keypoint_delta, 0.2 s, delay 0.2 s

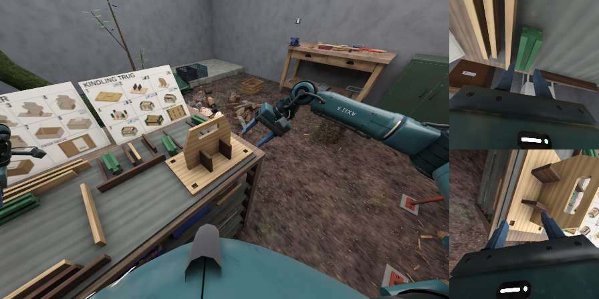R 102 340 428, -58 81 8, -81 -58 12, 68. L -658 399 220, -35 87 -36, 72 0 -69, 38. Base. Head -6 43. Camera 491, 0 68 73, 100 0 0

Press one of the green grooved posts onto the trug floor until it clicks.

R500500500 L501503501503501498497501504 B500500500
